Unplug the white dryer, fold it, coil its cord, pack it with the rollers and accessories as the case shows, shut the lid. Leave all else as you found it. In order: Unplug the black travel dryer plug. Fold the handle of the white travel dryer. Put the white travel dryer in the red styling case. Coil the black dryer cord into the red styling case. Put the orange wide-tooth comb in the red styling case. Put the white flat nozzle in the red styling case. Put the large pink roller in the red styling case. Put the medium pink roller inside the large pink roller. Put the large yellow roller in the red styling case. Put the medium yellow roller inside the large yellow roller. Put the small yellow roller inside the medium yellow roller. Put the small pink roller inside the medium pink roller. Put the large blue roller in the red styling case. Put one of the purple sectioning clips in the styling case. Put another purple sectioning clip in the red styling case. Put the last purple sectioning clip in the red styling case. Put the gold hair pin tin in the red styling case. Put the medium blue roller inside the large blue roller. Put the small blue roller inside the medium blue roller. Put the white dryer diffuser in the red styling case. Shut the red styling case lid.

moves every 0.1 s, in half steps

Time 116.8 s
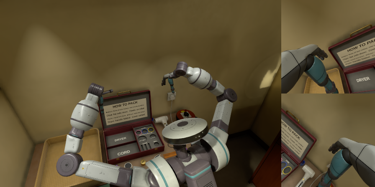C535 R556701558499600500453499588119t521486652i530630654m506630655e668704522 L418704500501600499548499412119t521514652i530370654m506370654e400712385

hold
B497498498
B490493492
B480486484
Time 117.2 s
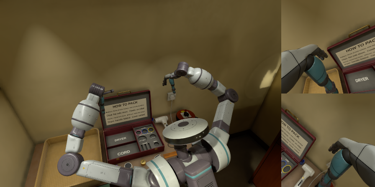C535 R560702557500600500454500589119t521486652i530630654m506630655e671704520 L422705501501600499547499412119t521514652i530370654m506370654e401712386

B471479477
B463473471
B458469467
B455468465
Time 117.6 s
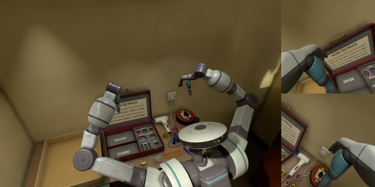C535 R596701548499600500462499593119t521486652i530630654m506630655e699704504 L453704505501600499539499408119t521514652i530370654m506370654e419712392

B454468465
B457470466
B462473470
B468478475
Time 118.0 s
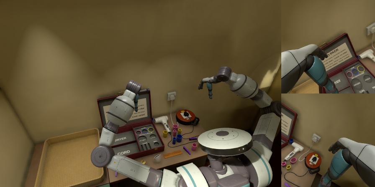C535 R633701535499600501471499596119t521486652i530630654m506630655e731704480 L486704505500600499530499404119t521514652i530370654m506370654e442711397

B477484482
B487490489
hold
hold
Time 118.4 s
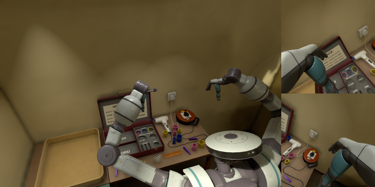C535 R643701530499600501474499596119t521486652i530630654m506630655e743704470 L495704505500600499527500404119t521514652i530370654m506370654e451711399

hold
hold
hold
hold
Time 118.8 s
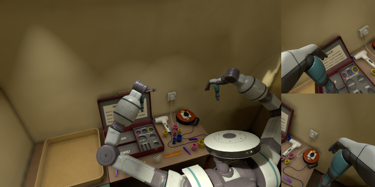C535 R642701531499600501474499596119t521486652i530630654m506630655e742704471 L495704505500600499527499404119t521514652i530370654m506370654e450712399

hold
hold
hold
hold
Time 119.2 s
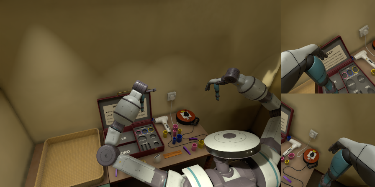C535 R642701531499600501474499596119t521486652i530630654m506630655e742704471 L495704506500600499527499404119t521514652i530370654m506370654e450712399

Lt503499501i500498499
Lt533478503i501492497m500492499
Lt567442491i504473486m500476495
Lt571407467i506464477m500454483
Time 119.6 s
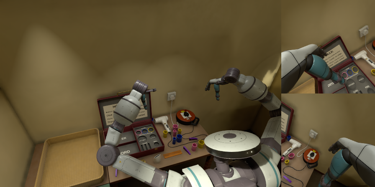C535 R642701531499600501474499596119t521486652i530630654m506630655e742704471 L495704506500600499527499404107t571481652i532354646m506354652e450712399

Lt535390445i506465473m500457480
Lt492410448i504478481m501471483
Lt475447468m501485487
Lt480480490i500499498m500491491
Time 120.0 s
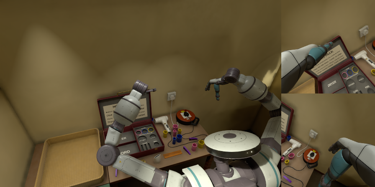C535 R642701531499600501474499596119t521486652i530630654m506630655e742704471 L495704506500600499527499404036t582377594i537327625m506315631e450711399

Lt492502505i494519516m499514510
Lt492522514i489559532m499574526
Lt481539516i490591526m501621496
Lt467552505i496591511m503611454
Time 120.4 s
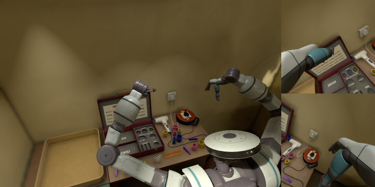C535 R642701531499600501474499596119t521486652i530630654m506630655e742704471 L495704506500600499527499404000t564402610i525398659m506411646e450712399

Lt462549492i500558498m503561443
Lt474534492i500524495
Lt486516494i500507498m501503490
Lt488507496i499494502m500500494
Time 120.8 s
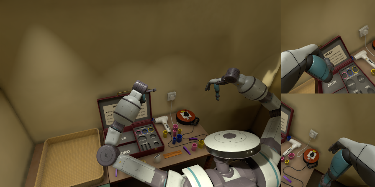C535 R642701531499600501474499596119t521486652i530630654m506630655e742704471 L495704505500600499527499404000t544437606i527448651m509446597e450712399

Lt488508496i498491501m500500495
R498500499 Lt488507497
R494502499498498504500 Lt488507496i498489501
R488504496496496507500 Lt491506497i498492501
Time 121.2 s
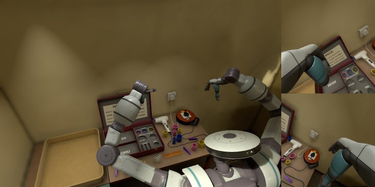C535 R641702531498600500473500596119t521486652i530630654m506630655e742705471 L495704505500600499527499404000t533443603i526440651m509446593e450712399

R484508496496496509500e504502497 Lt496505498i499499500
R479508494495496511500e504498496 Lt498503499
R473508491493494514500e504502497 Lt498502498i499500501
R468508488491492518500e506506496
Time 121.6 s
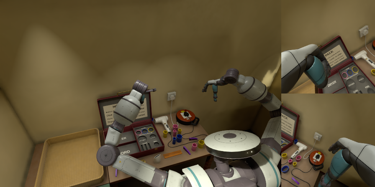C535 R635703529489599495469501595119t521486652i530630654m506630655e743705470 L495704505500600499527499404000t531446601i526439652m509446593e450711399

R466510487487492521500e506508496 Lt499500499i500500501
R461508485486492524500e506508496
R457506483484492528500e510508494 Lt500499499i499497502
R454502479482492531500e510510494 Lt500499499i500498502
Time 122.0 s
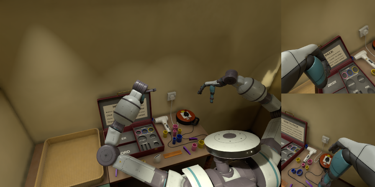C535 R626705525472595484462505593119t521486652i530630654m506630655e744706470 L495704506500600499527499404000t530446600i525437654m509446593e450712399

R454496477480492535500e509514496 Li500500501
R451492478477494538500e512516495 Li500503500
R451486478475496541500e510512494 Li500504499
R453478478472498542500e513512491
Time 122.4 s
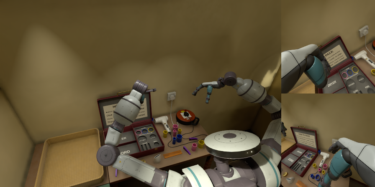C535 R614702519449579468457508590119t521486652i530630654m506630655e746709469 L495704506500600499527499404000t530446600i526439654m509446593e450711399

R455468482469500545500e513512491
R460460487466502550500e513516491
R467454495463504551500e517518488
R475448505461508552500e514516489
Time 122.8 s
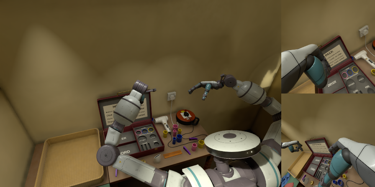C535 R605691517425547453454514588119t521486652i530630654m506630655e748711467 L495704506500600499527499404000t530446600i526440654m509446593e450712399

R482440518457510555500e513518491
R492438530454514555500e514518489
R504436545452518556500e515516487
R517438560449522557500e516514486
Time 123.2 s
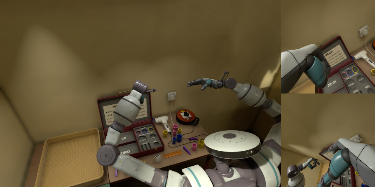C535 R604675524411497455456524586119t521486652i530630654m506630655e751714465 L495704506500600499527499404000t530446600i526440654m509446593e450712399

R529444572446524558500e515518487
R538458580444524555500e515518487
R541472574443524552500e513514488
R535488560445522548500e513514488
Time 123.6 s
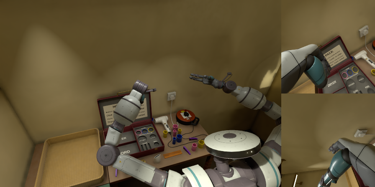C535 R612665541416449481457540581119t521486652i530630654m506630655e754717463 L495704506500600499527499404000t530446600i526440654m509446593e450711399

R524506546445518542500e509512491
R516522535445514535500
R513536531443514529500
R512550530443516525500e508504493
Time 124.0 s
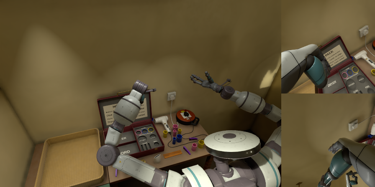C535 R617669550432428515453559566119t521486652i530630654m506630655e755719461 L495704506500600499527499404000t530446600i526440654m509446593e450712399

R512568529442516522500e508508493
R511584528439516519500e507508495
R506590528436514517500e500502500
R499586529432512520500e490500511
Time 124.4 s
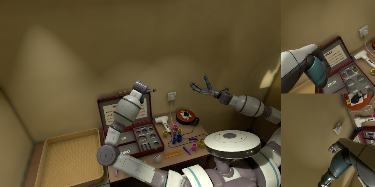C535 R620685557445433549449574544119t521486652i530630654m506630655e756721460 L495704506500600499527499404000t530446600i526440654m509446593e450711399

R490576533427510526500e480498521
R481562538421510532500e470496534
R470552538419510537500
R460548531419510542500
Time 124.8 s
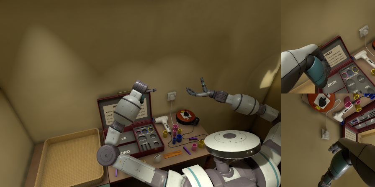C535 R616703567466465587429570501119t521486652i530630654m506630655e750720467 L495704506500600499527499404000t530446600i526440654m509446593e450711399

R458550521419510540500
R461552512419512536500
R467560504420514529500e456506538
R478572500423516524500
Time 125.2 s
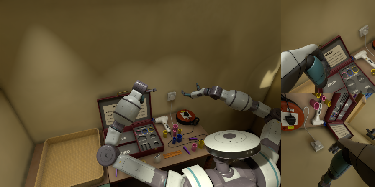C535 R609717569479513597412541475119t521486652i530630654m506630655e741720476 L495704505500600499527499404000t530446600i526440654m509446593e450712399

R493586496425518516500
R506590492428518509500e477516520
R515594483432516502500e480522517
R520590474434514498500e484524514
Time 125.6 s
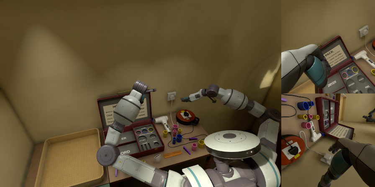C535 R611739566489559580406520472119t521486652i530630654m506630655e736724480 L495704506500600499527499404000t530446600i526440654m509446593e450712399

R522580469437512495500e485520513
R521570466442510495500e488520510
R517558462446510495500e486518511
R516552459449508495500
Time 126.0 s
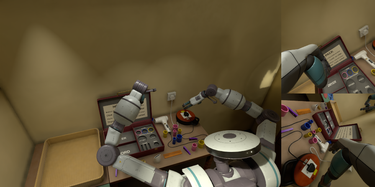C535 R616754556495587549404510472119t521486652i530630654m506630655e734729482 L495704506500600499527499404000t530446600i526440654m509446593e450712399

R514540458453506495500
R513532460457504496500
R513522466462502496500
R512518468466502496500
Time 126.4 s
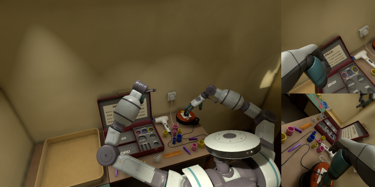C535 R618761546498598521404504473119t521486652i530630654m506630655e732731484 L495704506500600499527499404000t530446600i526440654m509446593e450712399

R510514471472502497500e493516505
R508510475477500497500e493516505
R507508481481500497500e490512506
R504506487486500497500
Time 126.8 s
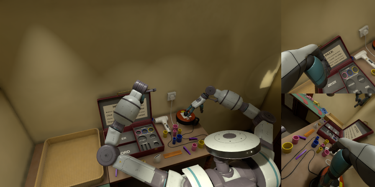C535 R620763541499600505404501473119t521486652i530630654m506630655e731734485 L495704506500600499527499404000t530446600i526440654m509446593e450712399

R504502488489500499500
R501502494494500499500
R501500498
hold
hold
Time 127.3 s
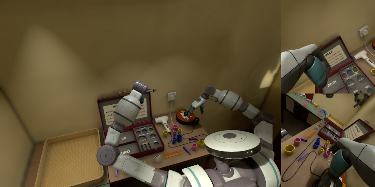C535 R620764539500600501404500473119t521486652i530630654m506630655e730735485 L495704506500600499527499404000t530446600i526440654m509446593e450711399

hold
R493504523t500503501i500497501m500497500 L521512508504502502500
R485510553t500506501i500494501m500493500 L546526516508504502500
R476516580t500509501i500491501m500490500e443500534 L569540528512508504500
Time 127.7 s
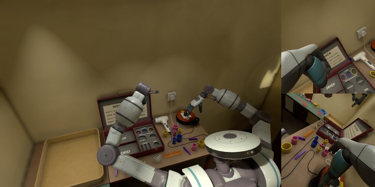C535 R619764544500600501404500473118t522489653i530627655m506627654e726735487 L499707507500600502526502403000t530446600i526440654m509446593e451713400

R470520597t500511501i500490500m500489500e427500539 L583550535513510504500
R466524604t500511500i500490500m500489500e418500539 L597556538516510504500
R468528600t500511500i500490500m500489500e414502537 L604558539519510503500
R476532580t500510500i500489500m500489500e427506530 L605562537519512503500
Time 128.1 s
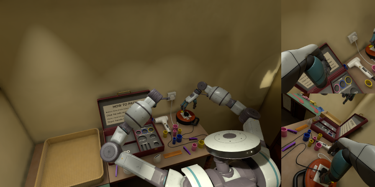C535 R612770567499600499404499473087t522504653i530612655m506612654e709736496 L522720516497599515517516403000t530446600i526440654m509446593e453717407

R483530556t500510500i500489500m500489500e452506516 L604562539519512503500
R492520530t500505500i500498500m500499500 L606560539519512503500
Rt501519499i500490500m500495499 L606560538520512501500e525530553
Rt500499500i500499500m500498500 L605562537520512501500e529534555
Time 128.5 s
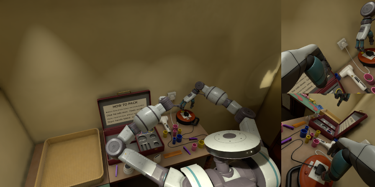C535 R611774573500600500404500473066t522517653i530602655m506605654e702737499 L545733524497596529509529405000t530446600i526440654m509446593e458723418

Rt499500500i500497500m500496500 L605562537521512502500e530538555
Rt499495500 L604566539520512501500e538544562
L603564540520512501500e541546561
L603566540520512501500e546550561
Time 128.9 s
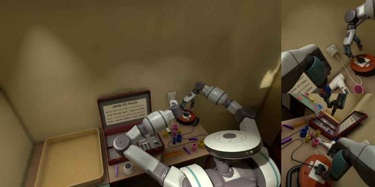C535 R611774573500600500404500473068t521514653i530602655m506603654e703737499 L567746533499591542500542409000t530446600i526440654m509446593e466732431

L602564538521512499500e549554558
L602566538519510498500e552560557
L601566539521510499500e557562556
L601568539521512499500e560566550
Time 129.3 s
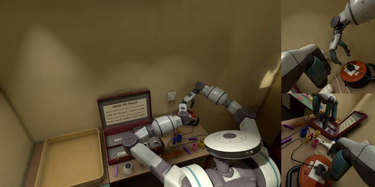C535 R611774573500600501404500473068t521514653i530602655m506603654e703736499 L590760541503584555494555416000t530446600i526440654m509446593e478744443

L597570539519512498500e561568544
L591568537519510498500e561566539
L582564532516508499500e557562533
L563556525513508500500e546556521
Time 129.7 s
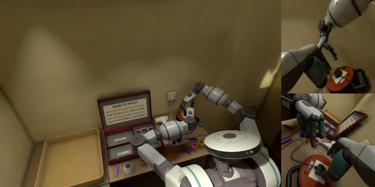C535 R611774573500600500404500473068t521514653i530602655m506603654e703737499 L609773548508577563488564424000t530446600i526440654m509446593e492757452

L542546519510506498500e531546509
L520526510e514526503
Le504508500
hold
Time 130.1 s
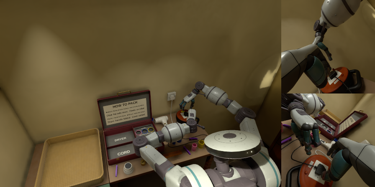C535 R611774573500600500404500473068t521514653i530602655m506603654e703736499 L613778550510575566488566426000t530446600i526440654m509446593e496763453

hold
hold
Le495472506
Le492444512
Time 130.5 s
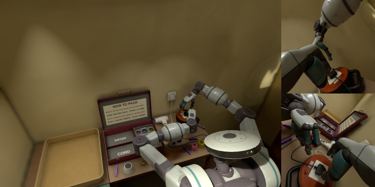C535 R611774573500600500404500473068t521514653i530602655m506603654e703737499 L613778550510575566488567426000t530446600i526440654m509446593e496761454

Le494432513
L500500500e496432512
Le499432511
Le502432510
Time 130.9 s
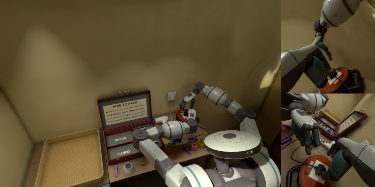C535 R611774573500600500404500473068t521514653i530602655m506603654e703737499 L613778550510574566488567427000t530446600i526440654m509446593e495747456

Le506432510
Le506430510
Le507446508
hold
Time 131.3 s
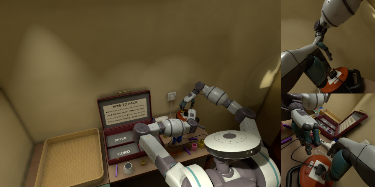C535 R611774573500600500404500473068t521514653i530602655m506603654e703737499 L613778550510574566488567427000t530446600i526440654m509446593e496734458

hold
hold
R504520500 L502514519
R509542500 L504530536e517516511
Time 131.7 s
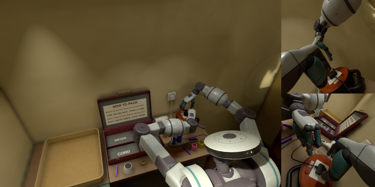C535 R611776573500600501404500473068t521514653i530602655m506603654e703737499 L613780552510575566488566426000t530446600i526440654m509446593e497734459

R510554503 L507538544e521520513
R506550501 L505538543e519522512
R503546499 L506538537e518528509
R503544499 L504536531e516526508
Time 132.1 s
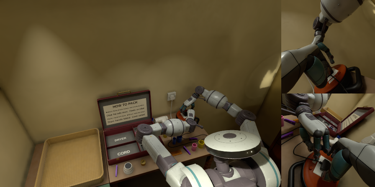C535 R613787573500600500404500473068t521514653i530602655m506602654e705742498 L615788561510575566488566426000t530446600i526440654m509446593e501739461

R502534501 L504532524e513522506
R503532499 L502532514e507522504
R500520500 L500520509e504518500
R500514500 L500516504e503514499
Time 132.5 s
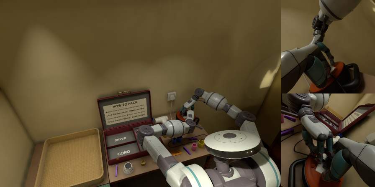C535 R613793573500600500404500473068t521514653i530602655m506602654e705745497 L615794564510575566488566426000t530446600i526440654m509446593e504743462

R500506500 L502508501e502504501
hold
hold
R500500500
Rt500502500i500499500m500498500 L498500499
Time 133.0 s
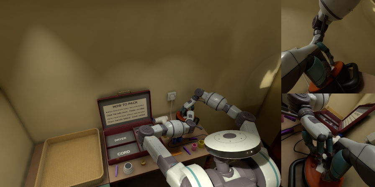C535 R613793573500600500404500473068t521514653i530602655m506602654e705746497 L616795564510575566488566426000t530446600i526440654m509446593e504744462

Rt500505500i500496500m500495500 L498506499
L500512500
Rt500505500i500495500m500495500 L500516500
Rt500504500i500495500m500495500 L500518500
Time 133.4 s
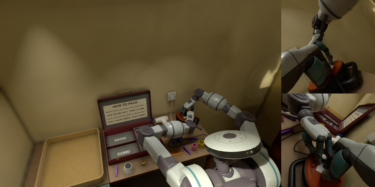C535 R613793573500600500404500473059t521519653i530598655m506598654e705746497 L616796564510575566488567427000t530446600i526439654m509446593e504745462

Ri500494500m500495500 L500524500500502500500e503514499
Rt500503500i500494500m500495500 L499530502e503514499
Rt500504500i500494500m500495500 L497534505i501504499e504516500
Rt500504500i500498500m500501500 L496536507i501506498e505512503
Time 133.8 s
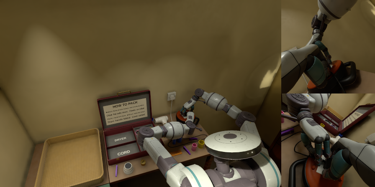C535 R613793572500600501404500473049t521523653i530592655m506593655e705746497 L616797563511573567487568428000t530446600i525435655m509446593e504747462

Rt500504500m500501500 L496536509
R502504505t500504500 L496536509
R500500504t500504500 L493536510i502512496
R499498506t499500500 Li502514496
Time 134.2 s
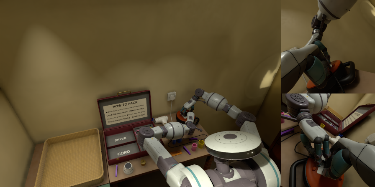C535 R613793572500600501404500473046t521526653i530592655m506594655e705746497 L617797563512573568487569428000t530446600i524432656m509446593e504747462

R499496506t501515497i500488498m500494499 Li502515495
R499494506t503531491i500477494m500488497 Li503516495
R500490504t505544484i500469490m500484495 Li503517494
R500484504 Li503517494
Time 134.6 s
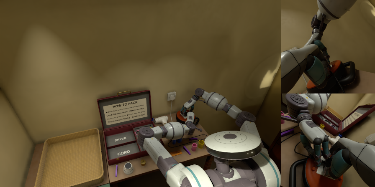C535 R613792572500600501404500473042t521529653i530590655m506592655e705745497 L616797563512573568487569428000t530446600i525434656m509446593e504747462

R498478504t505543484i499469490m501483495 Li502515495
R498472504t505543484m501484495 Li503517494
R498468504 Li502515495
R498468504t505544483i499469490 Li502517494
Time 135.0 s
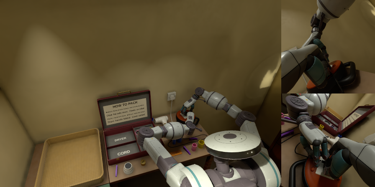C535 R613789572500600500404500473041t521529653i530589655m506592655e705744497 L616797563512573568487569429000t530446600i526436655m509446593e504747462

Li502517494
Li503517494
R499508506 Li503518493
hold
